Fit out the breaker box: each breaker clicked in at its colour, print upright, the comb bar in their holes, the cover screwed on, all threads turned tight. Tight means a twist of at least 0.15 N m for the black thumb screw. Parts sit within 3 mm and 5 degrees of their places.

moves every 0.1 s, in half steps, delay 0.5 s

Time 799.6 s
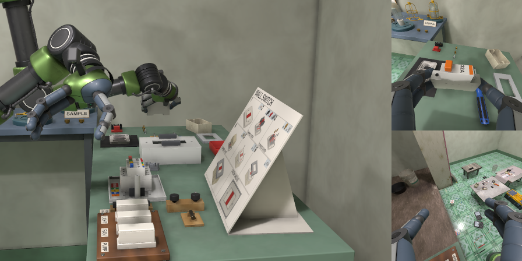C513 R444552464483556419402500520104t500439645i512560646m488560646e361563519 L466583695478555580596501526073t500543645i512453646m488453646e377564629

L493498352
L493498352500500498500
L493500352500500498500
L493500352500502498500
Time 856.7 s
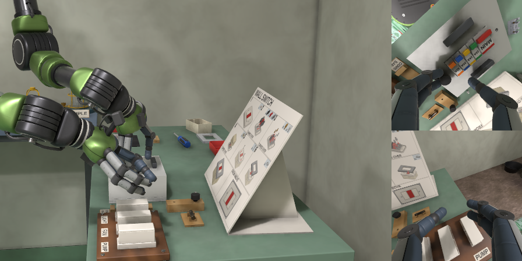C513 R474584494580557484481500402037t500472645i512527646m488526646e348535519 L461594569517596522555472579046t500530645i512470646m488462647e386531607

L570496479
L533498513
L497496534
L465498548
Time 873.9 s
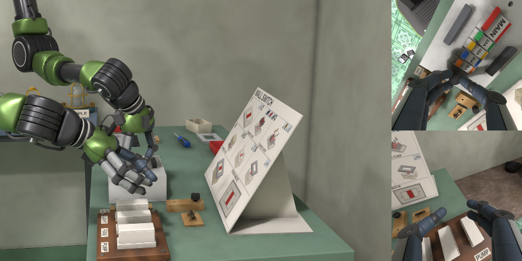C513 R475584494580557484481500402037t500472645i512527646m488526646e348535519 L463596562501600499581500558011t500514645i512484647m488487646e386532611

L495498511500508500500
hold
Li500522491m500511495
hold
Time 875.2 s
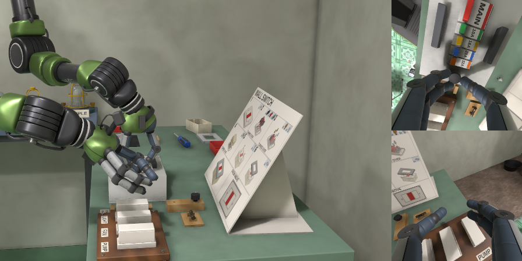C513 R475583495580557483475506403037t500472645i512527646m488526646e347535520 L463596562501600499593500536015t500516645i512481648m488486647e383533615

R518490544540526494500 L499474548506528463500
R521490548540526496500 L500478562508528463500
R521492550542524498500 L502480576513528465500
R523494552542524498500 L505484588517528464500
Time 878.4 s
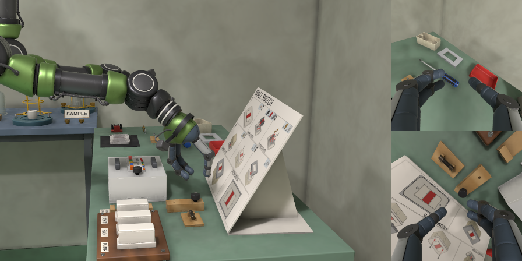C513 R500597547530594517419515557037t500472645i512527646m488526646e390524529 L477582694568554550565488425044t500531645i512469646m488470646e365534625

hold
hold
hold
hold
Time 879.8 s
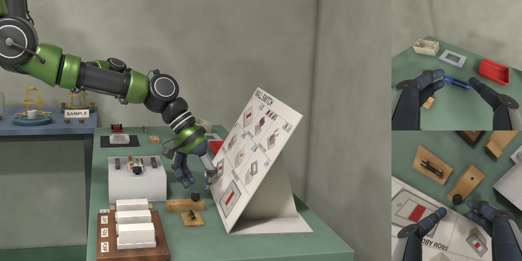C513 R501603548516597519423500564037t500472645i512527646m488526646e399518531 L477584699568557545556500417044t500531645i512469646m488470646e369535628

R496514496
R495524494
R495532494
R495530494
R495522494500500500500
R496512496
hold
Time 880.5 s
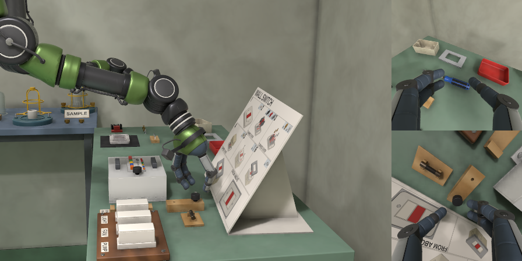C513 R500604548516597519423500564037t500472645i512527646m488526646e400518531 L477584699568557545556500417044t500531645i512469646m488470646e369535628

hold
hold
Rt500502500i500498500m500498500
Rt500505500i500496500m500496500
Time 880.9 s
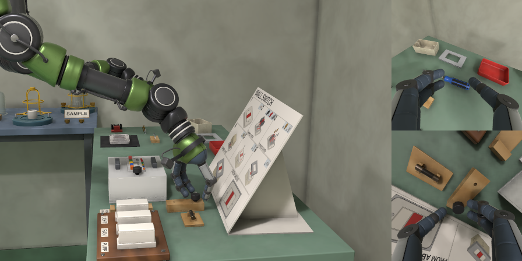C513 R500609547516597519423500564037t500472645i512527646m488526646e402516532 L477584699568557545556500417044t500531645i512469646m488470646e369535628

hold
Rt500505500i500496500m500496500
Rt500505500i500496500m500496500
Rt500505500i500496500m500496500
Rt500505500i500496500m500496500
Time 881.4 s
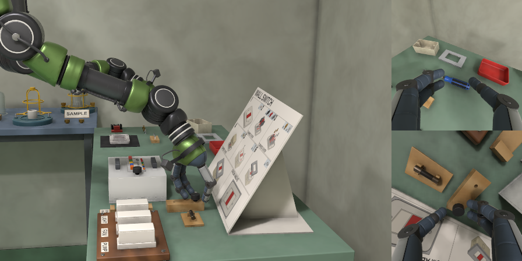C513 R500609547516597519423500564034t500474645i512526646m488525646e402516532 L477584699568557545556500417044t500531645i512469646m488470646e369535628

Rt500505500i500496500m500496500
Rt500505500i500496500m500496500
Rt500505500i500496500m500496500
Rt500504498i500497499m500497499
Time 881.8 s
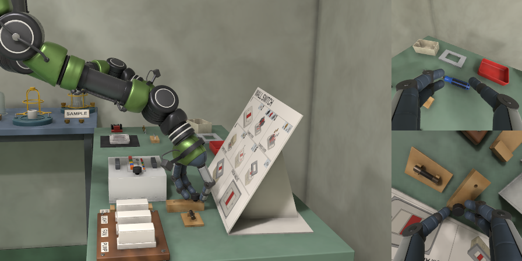C513 R500610547515597519423500564023t500480645i512522646m488520646e402516532 L477584699568557545556500417044t500531645i512469646m488470646e369535628

Rt500509495i500493497m500492497
Rt500514493i500488496m500488495
Rt500510496i500492498m500491497
Rt500508497i500493498m500492497
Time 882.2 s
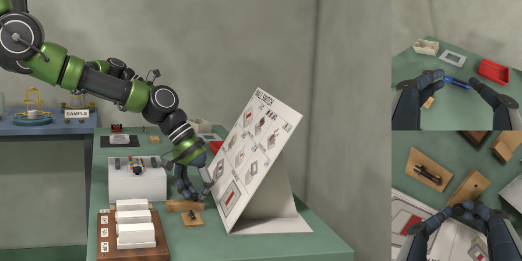C513 R500609547516597519423500564016t500485646i512519647m488518647e402516532 L477584699568557545556500417044t500531645i512469646m488470646e369535628

hold
hold
R496486498
R496468498
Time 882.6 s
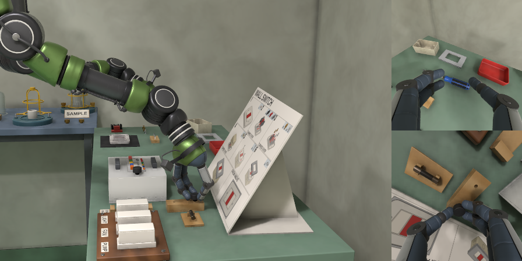C513 R500610547516597519423500564013t500487644i512518646m488517646e402516532 L477584699568557545556500417044t500531645i512469646m488470646e369535628

R496434500500498500500
R491406507500494500500
R475388527500488500500
R455388549500482500500t500509496i500492497m500490496
R435404573500478500500t500511496i500491497m500489496
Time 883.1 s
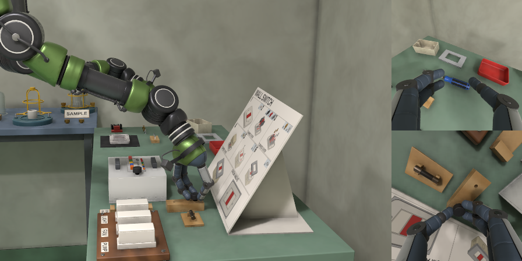C513 R500609547516597519423500564014t500486644i512518646m488517646e401517531 L477584699568557545556500417044t500531645i512469646m488470646e369535628

R423426590500476502500t500512495i500489496m500488496
R414450601500476502500
R408468608500476502500t500513495
R406482610500476500500
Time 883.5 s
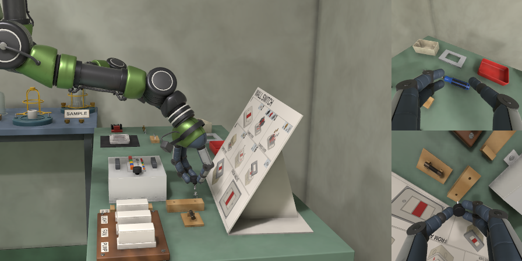C513 R498594549515597519421500561014t500486644i512518646m488517646e391523530 L477584699568557545556500417044t500531645i512469646m488470646e369535628

R404494610500476500500
R404506610502476500500
R406516608502474502500t500510496i500491497m500490496
R412530603502474502500t500509497i500492498m500491497
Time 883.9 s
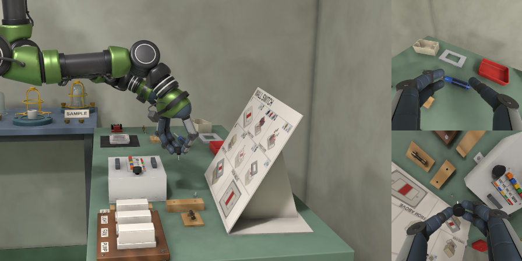C513 R486582564512597520413500550013t500486644i512517646m488516646e381527533 L477584699568557545556500417044t500531645i512469646m488470646e369535628

R421544592500474502500
R442550566500478500500t500508497i500493498
R464546540502484500500m500492497
R481530516
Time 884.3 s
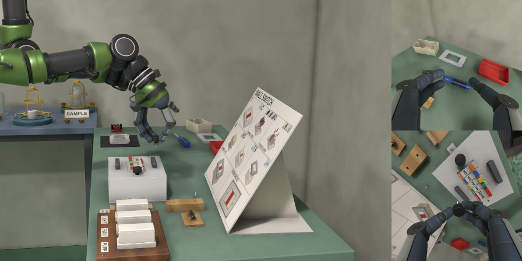C513 R470582582509597522407501538013t500487644i512517646m488516646e372530535 L477584699568557545556500417044t500531645i512469646m488470646e369535628

R490516505
hold
hold
hold
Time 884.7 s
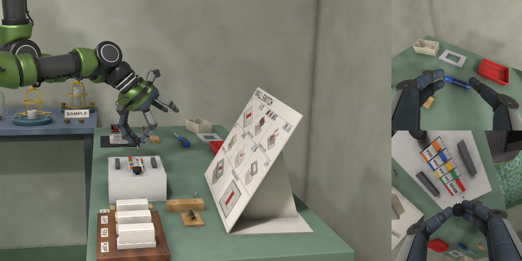C513 R458589597506597522403500525014t500486645i512517646m488516646e369531536 L477584699568557545556500417044t500531645i512469646m488470646e369535628

R500504498497500506500
R502510498495498513500
R504514498495498513500
R502512498497500508500
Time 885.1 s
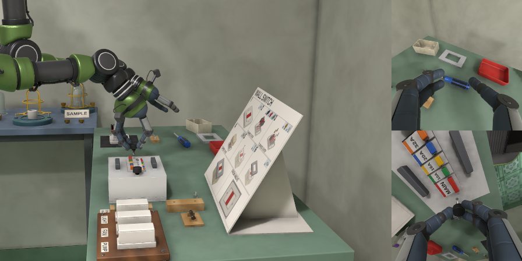C513 R457592598505597523403500522014t500486645i512517646m488516646e368531536 L477584699568557545556500417044t500531645i512469646m488470646e369535628

R498512498498504504500
R496508498500510500500
R496510498500516498500
R496510498500524498500
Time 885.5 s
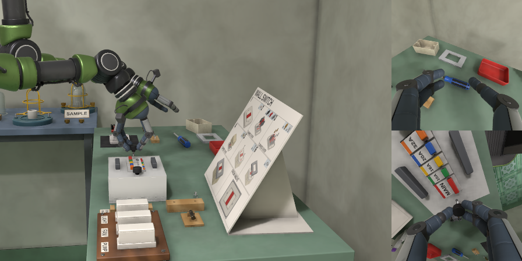C513 R457593598500598522402495522014t500486645i512517646m488516646e371530538 L477584699568557545556500417044t500531645i512469646m488470646e369535628

R496510498500534500500
R496508498500542500500
R496506498500546500500
R496502498500548500500
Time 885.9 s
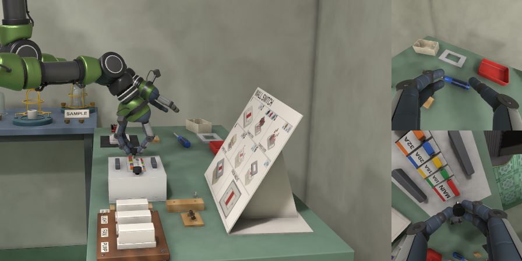C513 R457595598500598521404494526014t500486645i512517646m488516646e372529539 L477584699568557545556500417044t500531645i512469646m488470646e369535628

R494500499500546500500t500510497i500491497m500490497
R496498498500542500500t500511495i500490496m500489496
R496498498500530500500t500513495i500489496m500488496
hold
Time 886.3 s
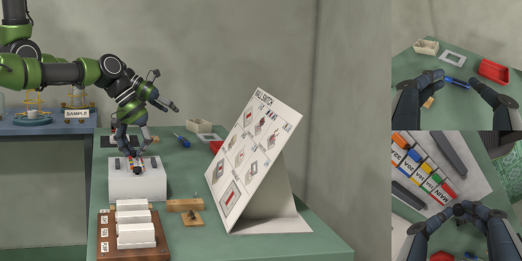C513 R457597598504598520411494546013t500486645i512517646m488516646e372529540 L477584699568557545556500417044t500531645i512469646m488470646e369535628

Rt500511496i500491497m500489496
Rt500508497i500493497m500492497
hold
hold
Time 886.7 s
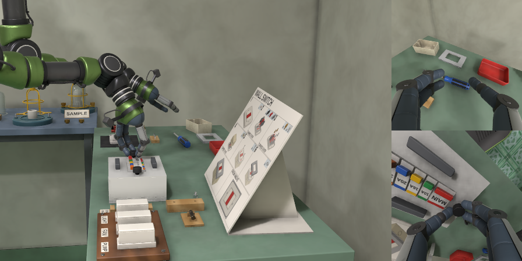C513 R457597597509598519425494566013t500486645i512517646m488516646e373528543 L477584699568557545556500417044t500531645i512469646m488470646e369535628

R498496500t500504499i500497499m500496499
R498494500498500500500t500501500i500500501m500499500
R496492500492498497500t500499500i500501500m500501500
R494490501483496494500t500498500i500503500m500503500
R492490503475492490500t500497499i500504499m500504499
R490488503471490489500t500491500i500508500m500508500
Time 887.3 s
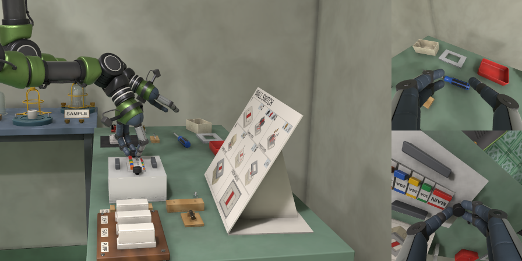C513 R457597597510598518426494568014t500486645i512517646m488516646e374528543 L477584699568557545556500417044t500531645i512469646m488470646e369535628

R490490503469490487500t500486500i500509500m500509500
R490494503467490487500t500489501m500508501
R492496503467490487500
R490498501467490489500t500499500m500502500
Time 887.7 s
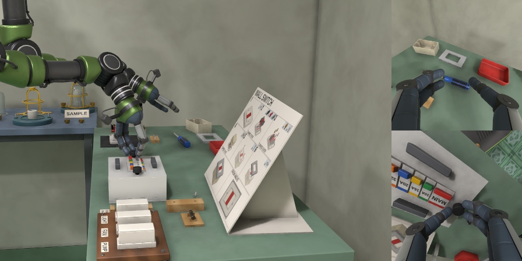C513 R456596598512599511425502566019t500483645i512520646m488519646e374527545 L477584699568557545556500417044t500531645i512469646m488470646e369535628

R485498489477492492500
R479498474
R486498457
R497498450498500498500
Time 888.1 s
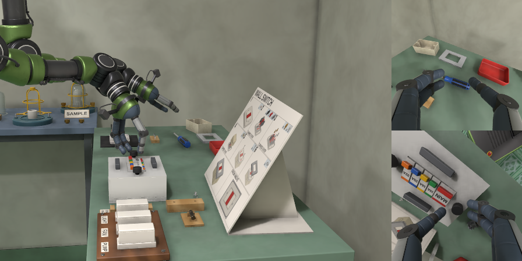C513 R455595598519598494422519560041t500470646i512528646m488528647e374526549 L477584699568557545556500417044t500531645i512469646m488470646e369535628

R515498468
R530498499
R541500530
R547498550
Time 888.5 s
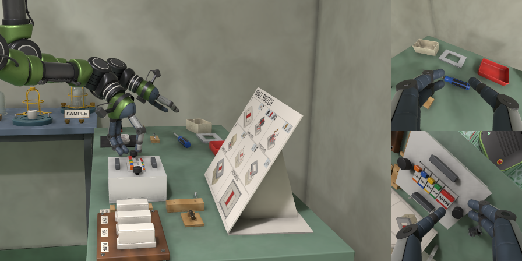C513 R453595595523596485421527555041t500470645i512529646m488529646e372527549 L477584699568557545556500417044t500531645i512469646m488470646e369535628

R556498561
R552500557m500492500
R519498548i500495501m500495500
R472500525i500491500m500499500
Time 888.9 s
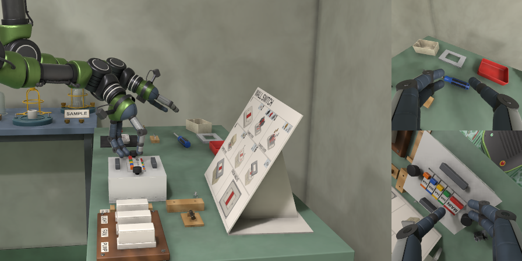C513 R456595592522596484421528554043t500470645i512529646m488533646e373526549 L477584699568557545556500417044t500531645i512469646m488470646e369535628

R432498479i500496500
R421496437i500499500
R442496417
R475498426
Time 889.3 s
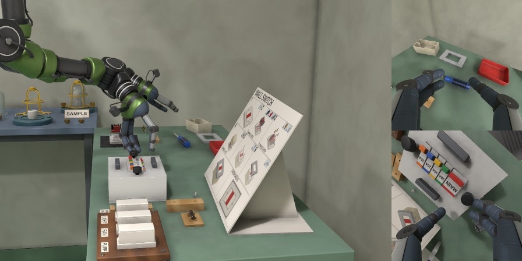C513 R464595602523596484421528554043t500470645i512532647m488528647e383518560 L476584699568557545556500417044t500531645i512469646m488470646e369535628

R510500463
R532500499
R543500532
R547498550
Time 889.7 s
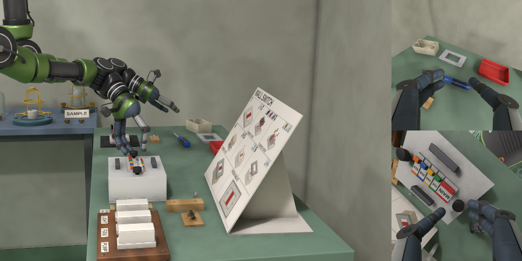C513 R454594596523596484421528555041t500470645i512529647m488529647e372526550 L476584699568557545556500417044t500531645i512469646m488470646e369535628

R554498559
R550498555m500492499
R519498548
R472500525i500490499m500499500
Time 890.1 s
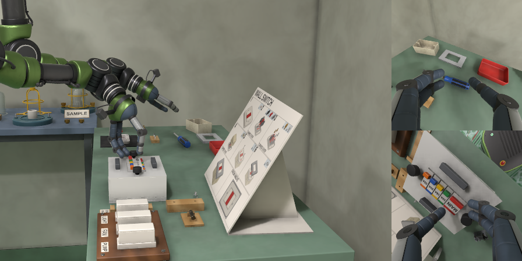C513 R457595592522596484421528554043t500470645i512529647m488534647e373526549 L477584699568557545556500417044t500531645i512469646m488470646e369535628

R434500480i500496499
R421498437i500499500
R442496417
R475496426
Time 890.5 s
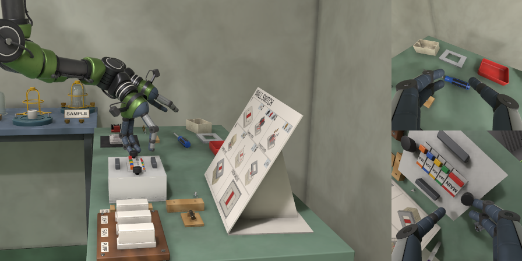C513 R464594602523596484421528555043t500470645i512532647m488529646e383518560 L476584699568557545556500417044t500531645i512469646m488470646e369535628

R510498461
R532500499
R543500532
R547498550
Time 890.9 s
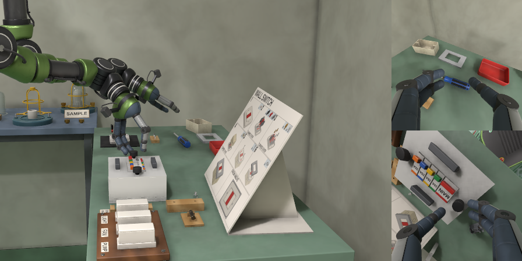C513 R454595596523596484421528555041t500470645i512528647m488529647e373526550 L477584699568557545556500417044t500531645i512469646m488470646e369535628

R554498559
R550498555m500491499
R519498548
R477500530i500490499m500499500
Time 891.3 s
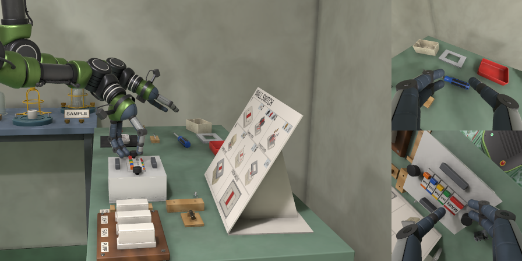C513 R457595592522596484421528554044t500470645i512529647m488534647e374526549 L477584699568557545556500417044t500531645i512469646m488470646e369535628

R457500514i500496499
Ri500499500
hold
Ri500501500
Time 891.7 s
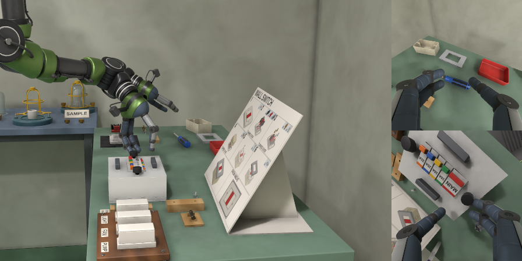C513 R464594602523596484421528555042t500470645i512532647m488528646e383518560 L476584699568557545556500417044t500531645i512469646m488470646e369535628

hold
hold
hold
R474500464
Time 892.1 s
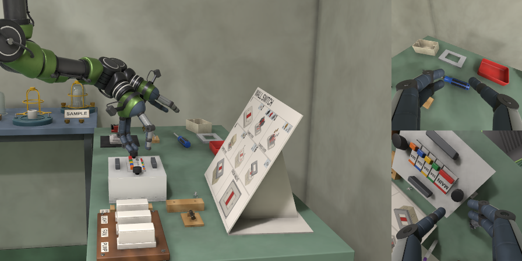C513 R459594604523596484421528555041t500470645i512528647m488528647e379520559 L476584699568557545556500417044t500531645i512469646m488470646e369535628

R453500432502500500500
R455500416
R479496426
R510498461
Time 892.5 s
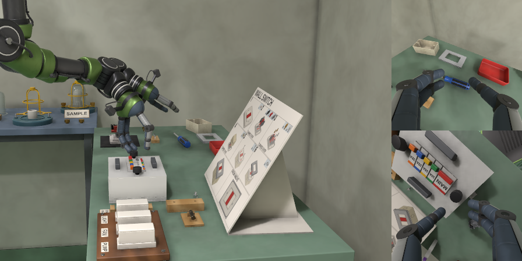C513 R459595604523596484421528555041t500470645i512529646m488528647e379520559 L477584699568558545556500417044t500531645i512469646m488470646e369535628

R530500497
R543500532
R547498550
R556498559
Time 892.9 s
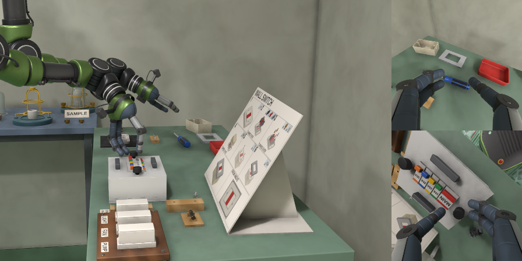C513 R454595593523596485421527555041t500470645i512529646m488528647e371527548 L476584699568557545556500417044t500531645i512469646m488470646e369535628

R552498557m500492499
R519498548i500493500
R470500525i500490500m500499500
R432500481i500496500
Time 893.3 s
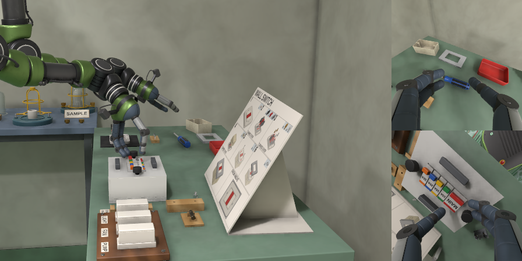C513 R459595595523596485421527555045t500470645i512529646m488536647e376524552 L476584699568557545556500417044t500531645i512469646m488470646e369535628

R419496438i500499500
R442496417i500501500
R475496426
R510498461
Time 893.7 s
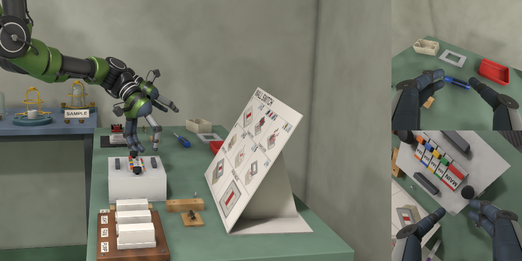C513 R463595603523596484421527555041t500470645i512529647m488528646e382518560 L477584699568558545556500417044t500531645i512469646m488470646e369535628

R532500499
R543500532
R547498550
R556498559
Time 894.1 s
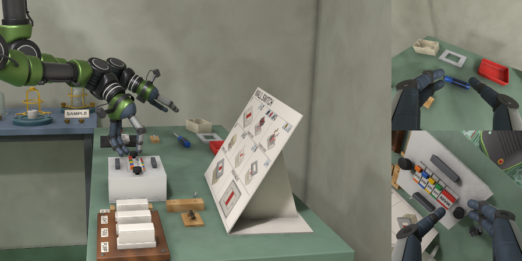C513 R453594593523596485421528555041t500470645i512528647m488529647e371527547 L476584699568557545556500417044t500531645i512469646m488470646e369535628

R550498555m500492499
R519498546i500493500
R470500525i500491499m500499500
R432500481i500497499
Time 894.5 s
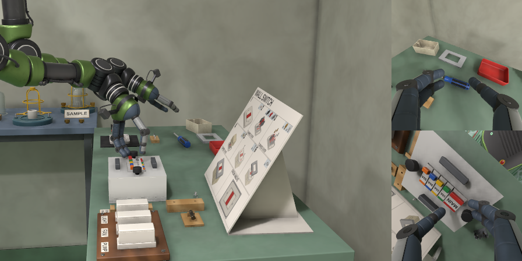C513 R459595595523596485421527555044t500470645i512529647m488535647e376524552 L477584699568557545556500417044t500531645i512469646m488470646e369535628

R421498437i500499500
R442496417
R475496426i500501500
R510498461
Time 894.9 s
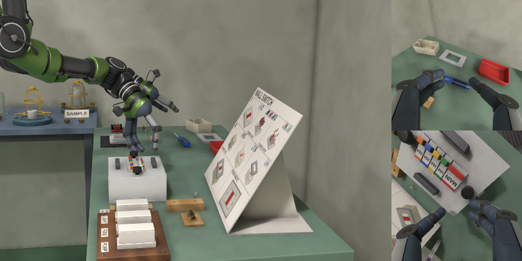C513 R463595603523596484421527555041t500470645i512529647m488528646e382518560 L477584699568558545556500417044t500531645i512469646m488470646e369535628

R532500499
R543500532
R547500550
R556500559
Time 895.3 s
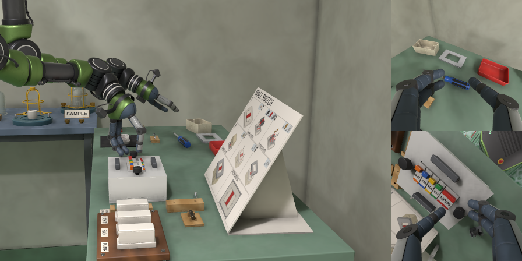C513 R453594593523596485421528555041t500470645i512529647m488529647e371527547 L476584699568557545556500417044t500531645i512469646m488470646e369535628

R550498555m500492499
R519498546i500493500
R470500525i500491500m500499500
R432500481i500496500
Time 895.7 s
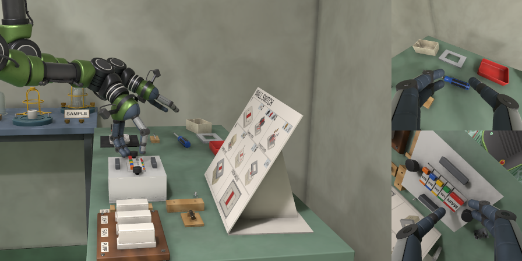C513 R459595595523596485421527555045t500470645i512529646m488535647e376524552 L477584699568557545556500417044t500531645i512469646m488470646e369535628

R419496438i500499500m500501500
R442496417
R475496426i500501500
R510498461
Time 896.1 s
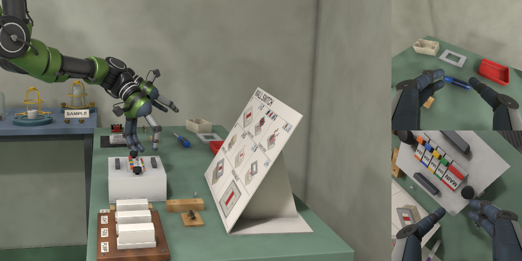C513 R463595603523596484421527555041t500470645i512530647m488528646e382518560 L477584699568558545556500417044t500531645i512469646m488470646e369535628

R532500499
R543500532
R547500550
R556498559m500494500
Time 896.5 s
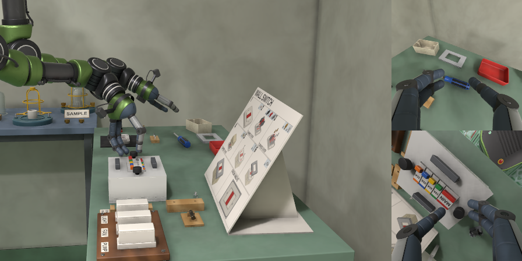C513 R453594593523596485421528555041t500470645i512529647m488529646e371527547 L476584699568557545556500417044t500531645i512469646m488470646e369535628

R550498555m500492500
R519498548i500493500m500496500
R475500531i500491499m500499500
R457500516i500497500m500501500
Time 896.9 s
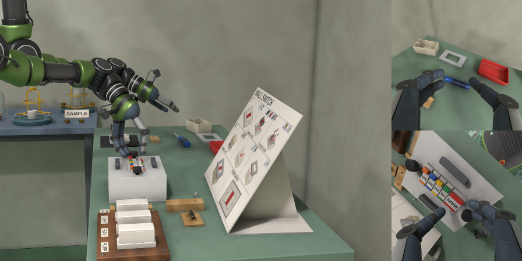C513 R459595595523596485421527555045t500470645i512529647m488535647e376524552 L477584699568557545556500417044t500531645i512469646m488470646e369535628

hold
R482496500
hold
hold
